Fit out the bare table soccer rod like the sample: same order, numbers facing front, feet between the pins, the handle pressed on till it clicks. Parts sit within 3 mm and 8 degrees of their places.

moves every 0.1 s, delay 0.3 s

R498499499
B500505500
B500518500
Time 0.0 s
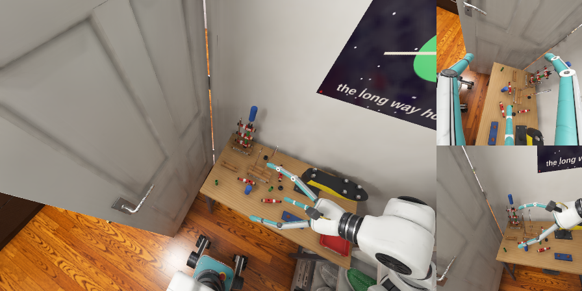C559 R542641291442565550566501575175t500404700i583548700m417548700e632661225

B500533500
R491498503 B500539500
B500534500
B500518500
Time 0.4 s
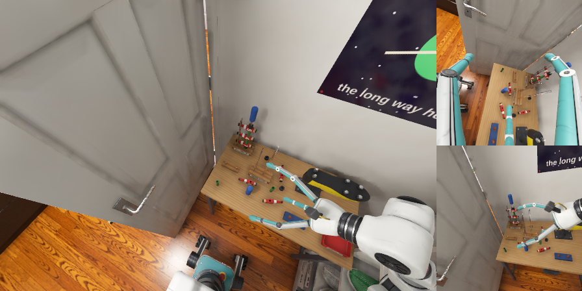C559 R540642292442564550566501575175t500404700i583548700m417548700e630661226

hold
hold
hold
hold
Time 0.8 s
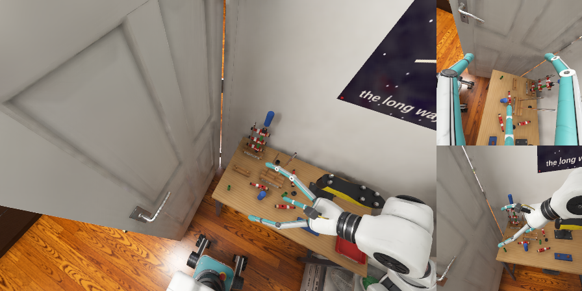C560 R543641290443566550566500575175t500404700i583548700m417548700e637661224

hold
hold
hold
hold
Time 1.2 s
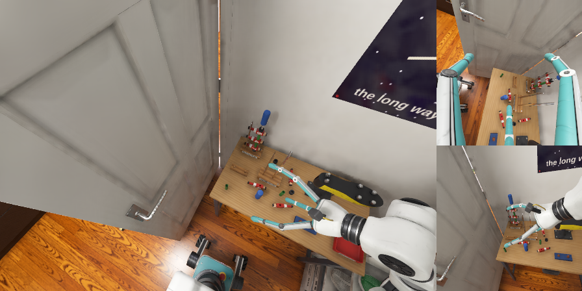C559 R543641291442564550566501575175t500404700i583548700m417548700e632662223

hold
hold
R502504501t500504500i497498500m503498500
R505509503500500499500t500509500i492495500m508495500
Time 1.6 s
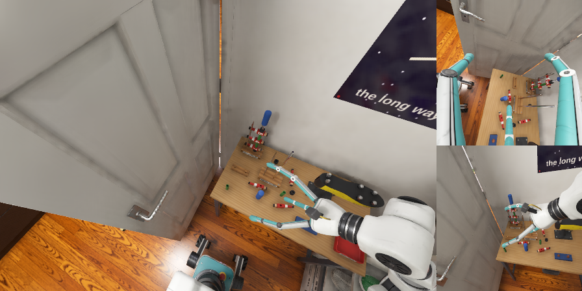C559 R542641291442565550566501575175t500404700i583548700m417548700e632661225

R510515505499500498500t500512500i490494500m510494500
R513519507499500497500t500511500i490495500m510495500
R516524509498501496500t500511500i490495500m510495500
R518527510497501494500t500511500i490495500m510495500
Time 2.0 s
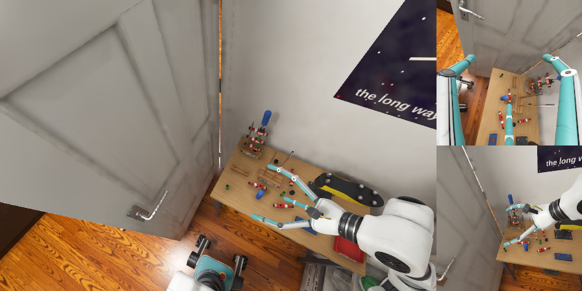C559 R544643292443565550566500575165t500411700i577544700m423544700e633662224

R521530511496501493500t500511500i491494500m509494500
R521532512496501492500t500511500i491494500m509494500
R522533513496502491500t500511500i491494500m509494500
R522533513495502490500t500511500i490495500m510495500
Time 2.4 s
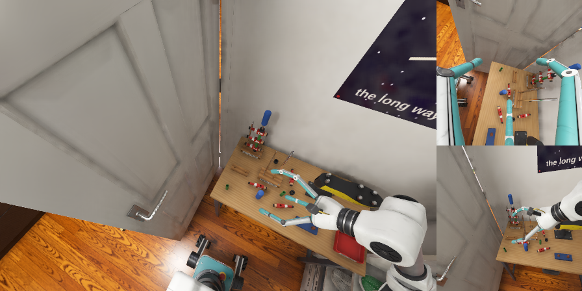C559 R550652295446569549567499575135t500426700i564537700m436537700e633666220

R522533513495502490500t500511500i490495500m510495500
R522534513495501490500t500511500i490495500m510494500
R522533513495502490500t500512500i490494500m510494500
R522533513496502490500t500512500i490494500m510494500
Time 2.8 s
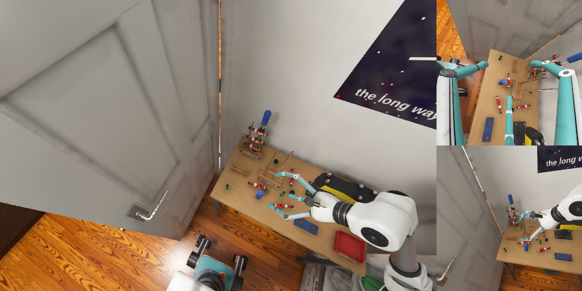C559 R558664299454576546567496574107t500441700i552530700m448530700e633669217

R522533513496502490500t500512500i490494500m510494500
R522533513495502490500t500512500i490494500m510494500
R523532513495502490500t500512500i490494500m511494500
R522532513495501490500t500513500i489494500m511494500
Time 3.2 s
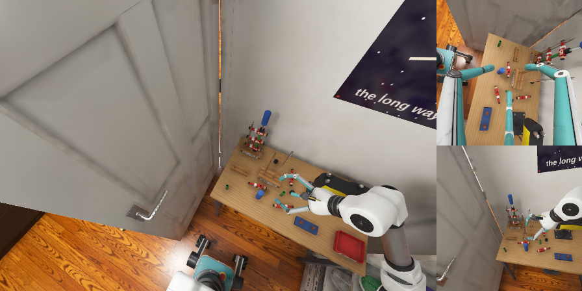C559 R566676303464583542568493573077t500456700i540523700m460523700e633670217

R523533513496502490500t500506500i489494500m510494500
R522533513496502490500t500505500i495497500m505497500
R522534513496502490500t500503499i498499499m502499499
R521534513496501490500t500509498i493496498m507496498
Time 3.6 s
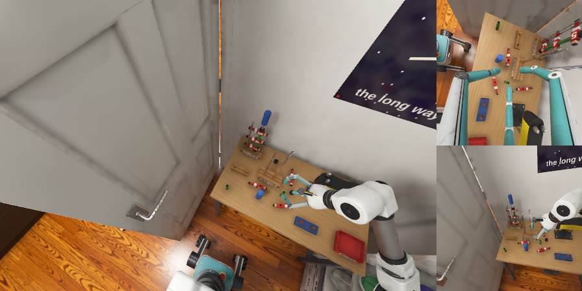C559 R575687308473589538568489572046t500472700i527516700m474515700e632672218

R520535512496501491500t500501500i498499500m501499500
R520536512496502491500
R519537511496502492500t500496501
R518537511497502492500
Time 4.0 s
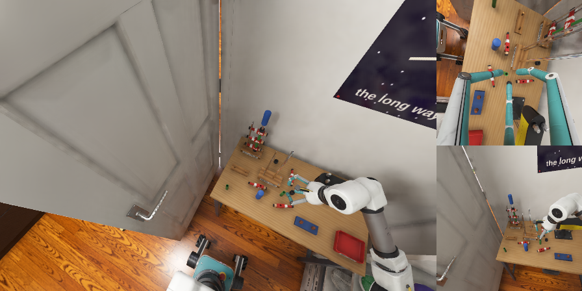C559 R583699312484593534568485572031t500479698i519511699m481511699e632674219

R517536510497501492500i501500500
R516535510497501492500
R515533509497501493500
R513531508498501494500
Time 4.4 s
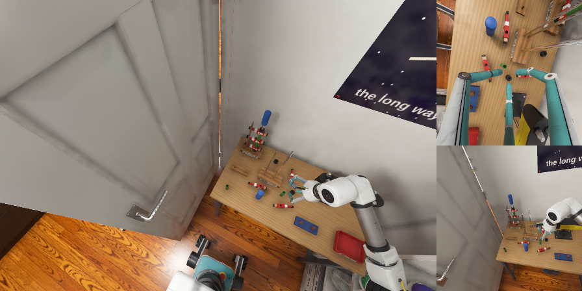C559 R590712316493595530568482571036t500476700i520512700m479512700e631676220

R511528507498501495500
R510525505499501496500
R507522505499500496500
R506519504
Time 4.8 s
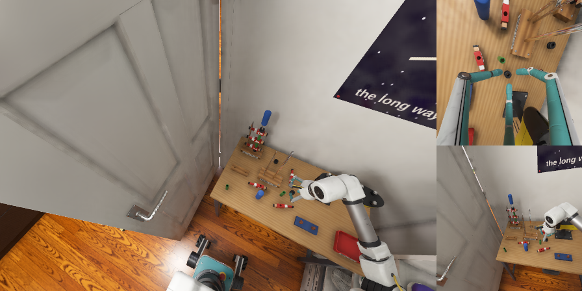C559 R596723319500596527567480571036t500476700i521512700m479512700e630679221

R504515503499500497500
R502512501
R500507500
R500503500
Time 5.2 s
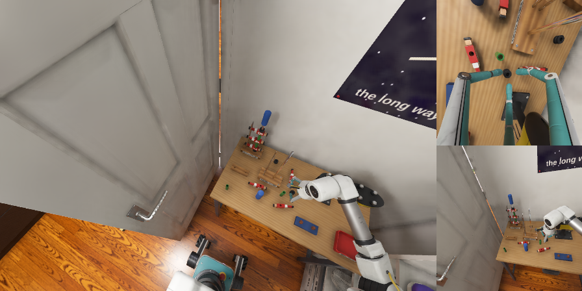C559 R599731321504597526567478571036t500476700i521512700m479512700e629681222

hold
hold
hold
hold
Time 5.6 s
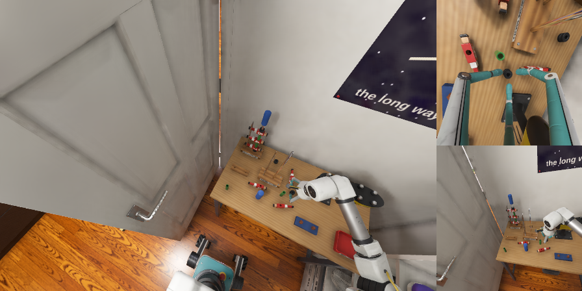C559 R600734321505597525566478571036t500476700i521512700m479512700e629682222

hold
R498498500
R497497500
hold
hold
R498498499
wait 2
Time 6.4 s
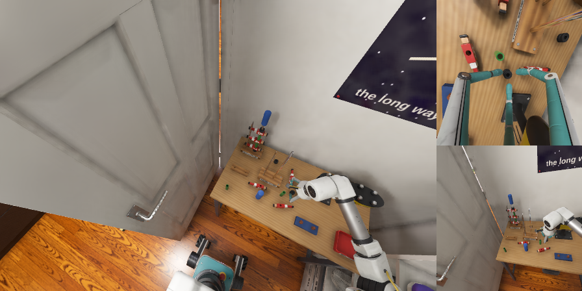C559 R599734321505597525566478571036t500476700i521512700m479512700e629682222

R502505500500502500500
R505512501500504500500
R506517501
R504517501
R502514500
R500512500
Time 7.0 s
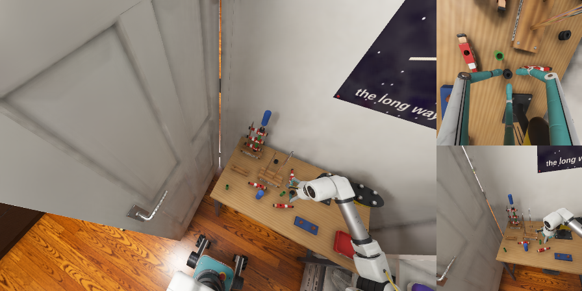C559 R601736321506597525568478570036t500476700i521512700m479512700e629683222

hold
hold
hold
hold
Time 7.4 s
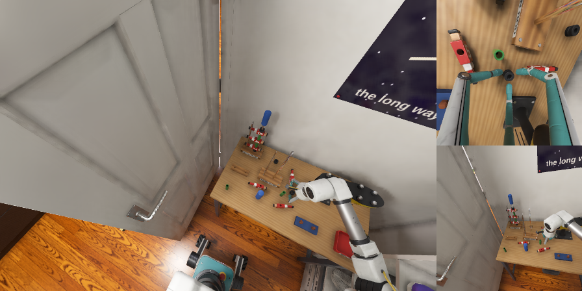C559 R602741321506597525569478569036t500476700i521512700m479512700e628685221

Rt500507500i494496500m506497500
hold
Rt500507500i494496500m507497500
Ri495497500m506497500
Rt500503500i493497500
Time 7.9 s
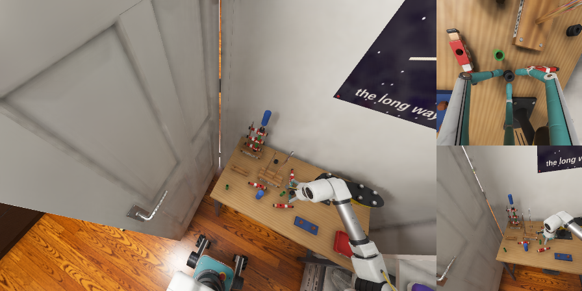C559 R602742321506597525569478569029t500480700i518510700m481511700e628685221

Rt500505499i492497499m507495499
Rt500507499i491496498m508494498
Rt500508498i489495496m509494497
Rt500508498i488494496m511493496
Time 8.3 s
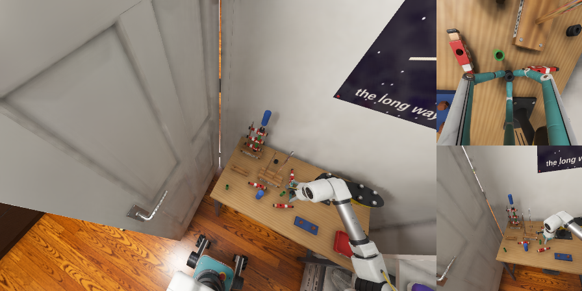C559 R602742321506597525569478569021t500483700i515508701m485509700e628685221

Rt500509497
hold
hold
R498489500
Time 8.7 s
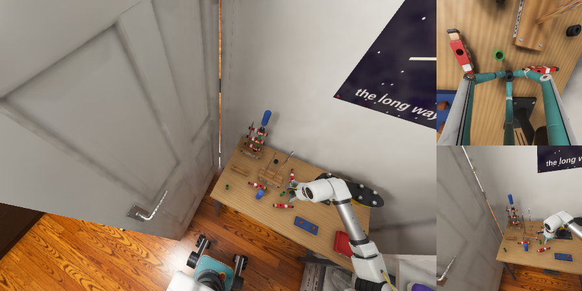C559 R602742321506597525569478569020t500484700i514509701m486508701e628685221

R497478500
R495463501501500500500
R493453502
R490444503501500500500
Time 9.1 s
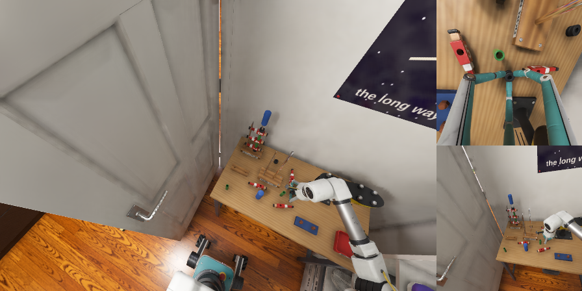C559 R601740321506597525569478569020t500485700i514509701m485508701e628685221

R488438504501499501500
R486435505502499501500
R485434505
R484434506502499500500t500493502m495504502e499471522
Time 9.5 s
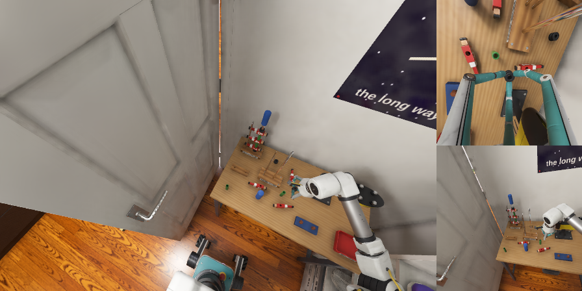C559 R599725322506596526569477569020t500485700i514509701m485508701e629680224

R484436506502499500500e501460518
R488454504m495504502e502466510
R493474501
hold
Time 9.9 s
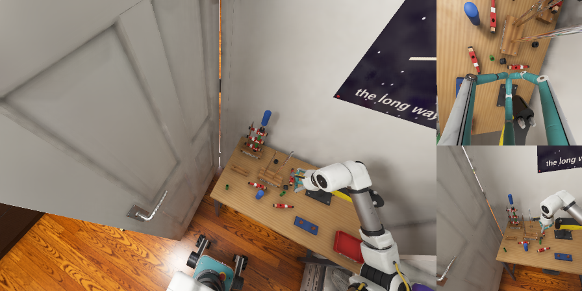C559 R595704324505596528568476569004t500488699i504503697m492504699e629672231

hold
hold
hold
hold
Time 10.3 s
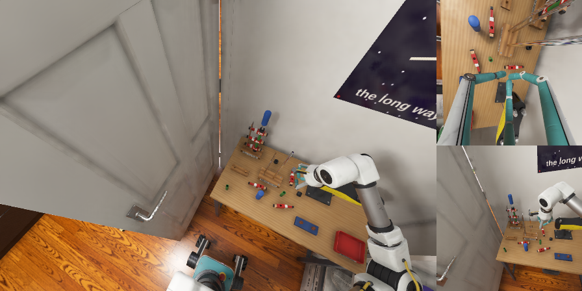C559 R593695325505595529568475569008t500485699i503503697m489506700e629663234

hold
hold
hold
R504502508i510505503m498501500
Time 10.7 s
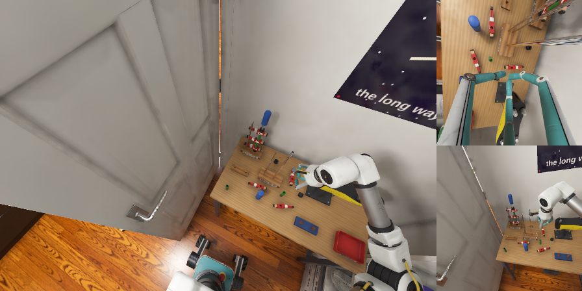C559 R593695325504595529568476569008t500485699i503503697m489506700e629663234

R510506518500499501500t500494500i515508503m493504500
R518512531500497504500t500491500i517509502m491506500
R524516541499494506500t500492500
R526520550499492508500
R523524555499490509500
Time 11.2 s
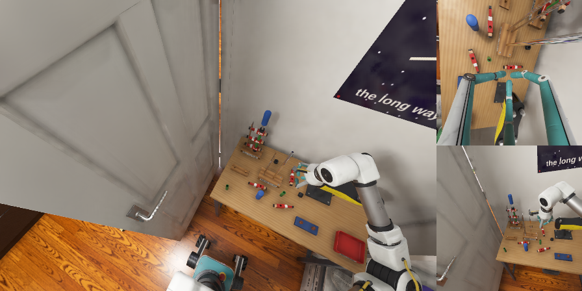C559 R594696327504596529568476569017t500484699i511507699m486508700e629664235

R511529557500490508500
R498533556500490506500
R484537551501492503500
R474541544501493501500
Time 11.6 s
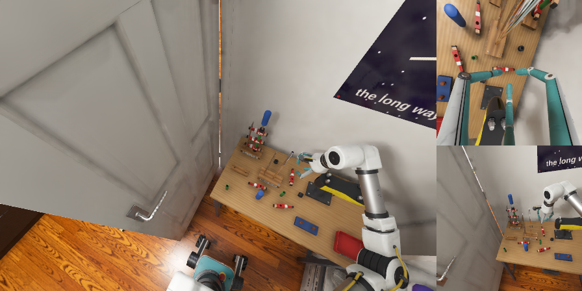C559 R601702342493596527564483575036t500476699i521513700m479512700e625666243

R468542534501494499500
R467542525501496498500
R471538517501497498500
R475534511501498498500
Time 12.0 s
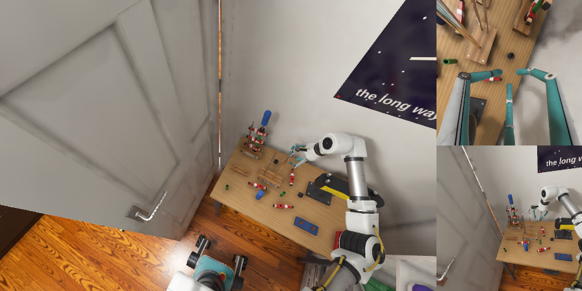C559 R598714359485596525556488582036t500476699i521513700m479512700e616669256

R482527507
R487522504
R492514502
hold
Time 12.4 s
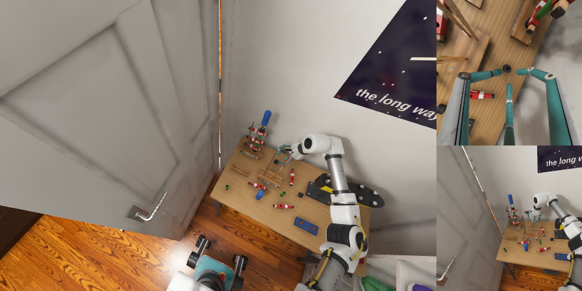C559 R588728366485596525553487584036t500476699i521513700m479512700e610675261

hold
hold
hold
hold
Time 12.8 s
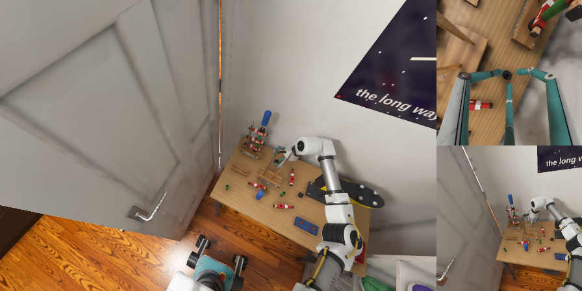C559 R585734368486596525552486584036t500476699i521513700m479512700e609678262

R499498499
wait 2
R502505499
R504512500
R504517500
R502517500
R500514500
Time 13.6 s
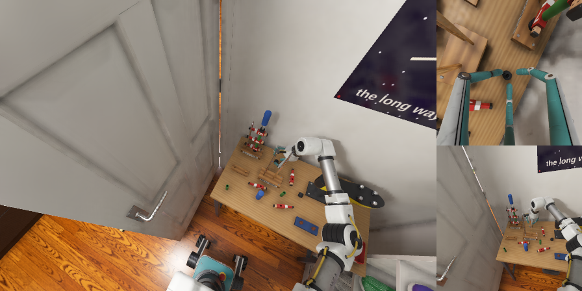C559 R586735368486596525552486584036t500476699i521513700m479512700e609678262

R499510500
R499506499
hold
hold
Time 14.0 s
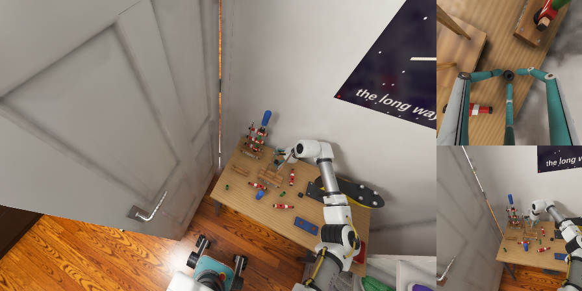C559 R587741368486596525552486584036t500476699i521513700m479512700e609680261

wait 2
Rt500507500i494496500m507496500
hold
Rt500507500i494496500m507496500
Ri494497500m504497500
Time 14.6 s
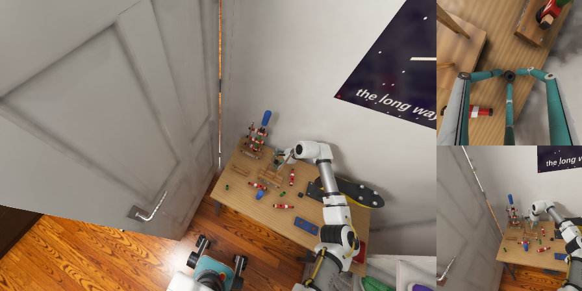C559 R587742368486596525552486584036t500476699i521513700m479512700e609681261

Rt500504500i493496499m505496499
Rt500506499i492496499m507495498
Rt500507499i491495498m509494497
Rt500508498i490494497m510494497
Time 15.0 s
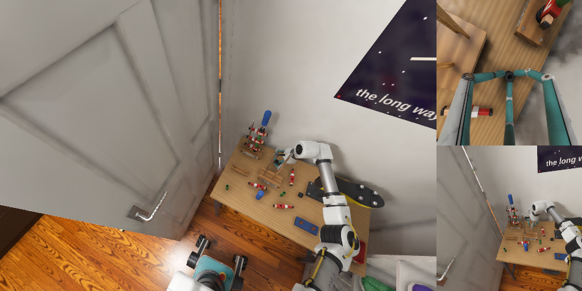C559 R587742368486596525552486584022t500483700i516509700m486509700e609681261

Rt500509497i489493496m511494496
Rt500510497m512494496
hold
hold
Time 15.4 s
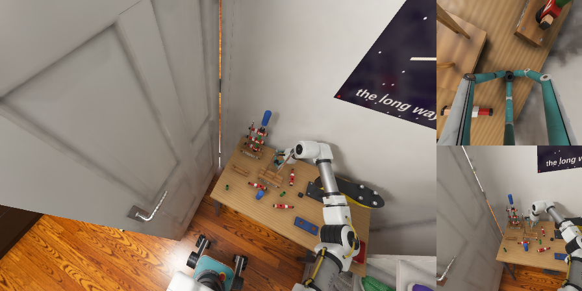C559 R587742368486596525552486584020t500484700i515509701m486507700e609681261

R499488500500501500500
R498475500
R498459501500502500500
R498448501499503499500
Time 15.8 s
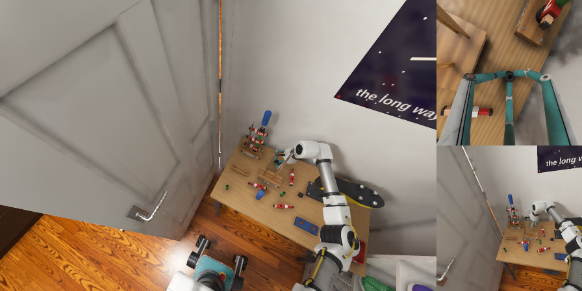C559 R587742368486596525552486584020t500484700i515509701m487508700e609681261

R497440501499504499500
R496434501498504500500
R496432501498504500500e494469513
R496431500498504500500
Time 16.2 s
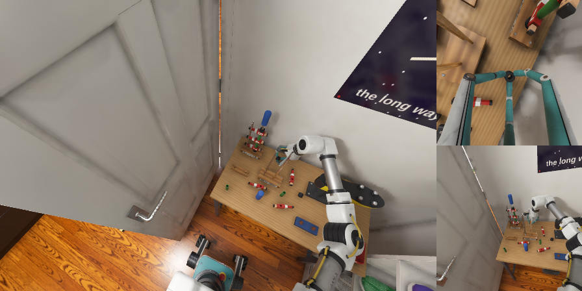C559 R587729368487596525554486583020t500485700i515509701m487508700e609676262

R496431500499504499500
R495430499499505499500
R494430497500505499500
R493431495500505499500
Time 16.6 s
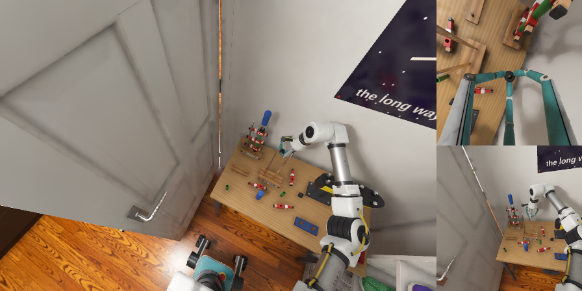C559 R586707368488596524558487580020t500485700i515509701m487508700e608665266

R492432492501505500500
R490432489502505500500
R489434483503506500500
R488436478503506500500e503467490
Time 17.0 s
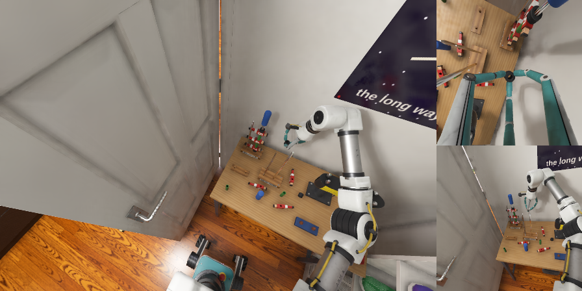C559 R585685368490596525563487577020t500485700i515509701m487508700e606652269

R488439471503506500500e509464482
R488443465503505500500e513462475
R488455460502505501500e516467472
R489468457500504501500e518471467
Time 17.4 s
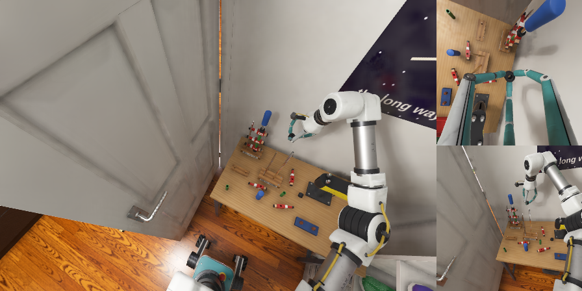C560 R582663363491596528568485572020t500485700i515509701m487508700e605641268

R490485459498503501500e518481468
R492499464497502500500e516489473
R494509473497502500500e513498481
R496513483
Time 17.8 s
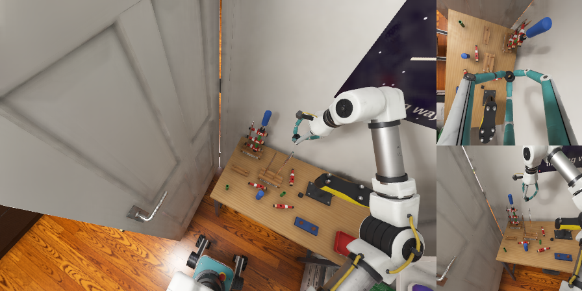C559 R579649350493595531571483568020t500485700i515509701m487508700e611629259

R497510491
R498505496
hold
hold
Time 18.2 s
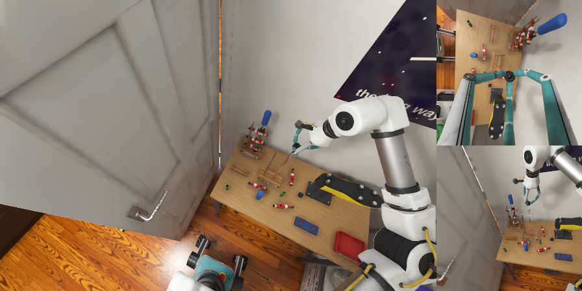C559 R578652342494596529573484567020t500485700i515509701m487508700e615627252

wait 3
R498500499
R498503499499500500500
R498505499
R498506499
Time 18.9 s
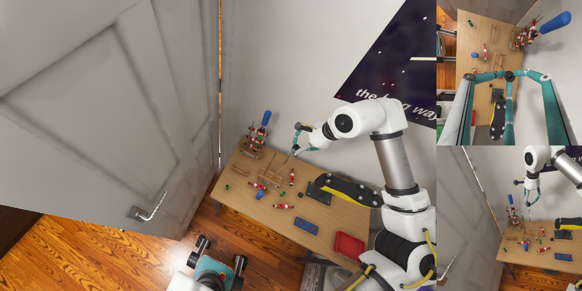C559 R577653341493596528573485567020t500485700i515509701m487508700e616627251

R498506499
R499506499
R499506499499500499500
R499506499
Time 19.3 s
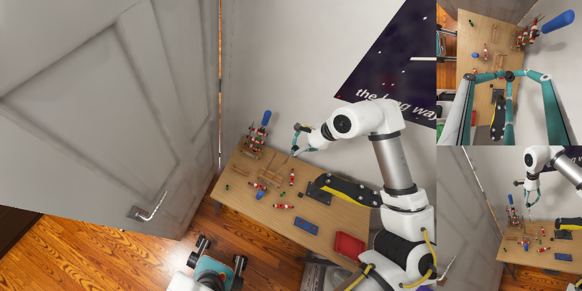C559 R577654341493596528573486567020t500485700i515509701m487508700e616628251

R498506499
R498506499
R499506499
R499506499
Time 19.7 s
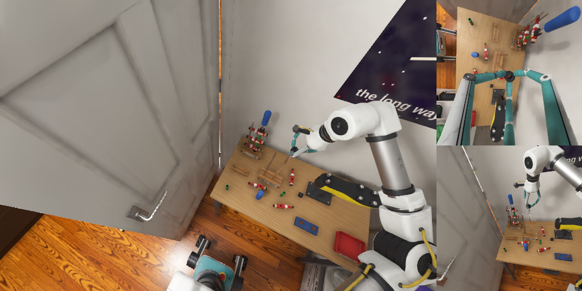C559 R577657341494596527573486567020t500485700i515509701m487508700e617629251

R499506499
hold
R498502500
hold
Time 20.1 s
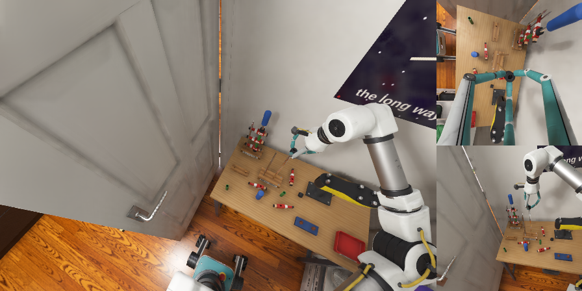C559 R577659341494596527573486567020t500484700i515509701m487508700e617630251

hold
hold
hold
R498509499
